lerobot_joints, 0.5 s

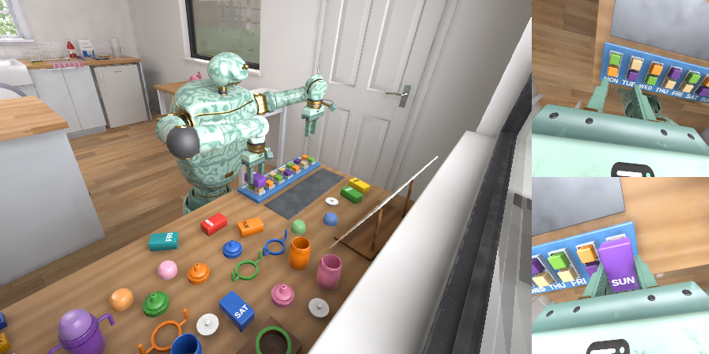R joints 121 29 -97 125 -111 101 -115, 411 -82 884, 1 0 -100, -4 -100 0, 44. L joints 123 63 -82 124 158 -133 110, 429 273 982, 1 0 -100, -3 -100 0, 39. Torso joints 178. Base. Camera 992 -730 1411, -54 66 -51, 76 65 4
{"right_j1.pos": 120.6, "right_j2.pos": 29.4, "right_j3.pos": -96.7, "right_j4.pos": 124.7, "right_j5.pos": -111.2, "right_j6.pos": 100.5, "right_j7.pos": -114.9, "right_grip.pos": 40, "left_j1.pos": 123.5, "left_j2.pos": 63.1, "left_j3.pos": -81.7, "left_j4.pos": 123.6, "left_j5.pos": 158.2, "left_j6.pos": -132.6, "left_j7.pos": 110.4, "left_grip.pos": 35, "t1.pos": 178.1, "forward.pos": 0.0, "left.pos": 0.0, "turn_left.pos": 0.0}

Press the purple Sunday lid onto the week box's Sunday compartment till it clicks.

{"right_j1.pos": 117.9, "right_j2.pos": 29.0, "right_j3.pos": -98.9, "right_j4.pos": 124.8, "right_j5.pos": -114.1, "right_j6.pos": 98.1, "right_j7.pos": -113.7, "right_grip.pos": 31, "left_j1.pos": 123.5, "left_j2.pos": 63.1, "left_j3.pos": -81.6, "left_j4.pos": 123.6, "left_j5.pos": 158.2, "left_j6.pos": -132.6, "left_j7.pos": 110.4, "left_grip.pos": 35, "t1.pos": 178.1, "forward.pos": -0.2, "left.pos": 0.0, "turn_left.pos": 0.0}
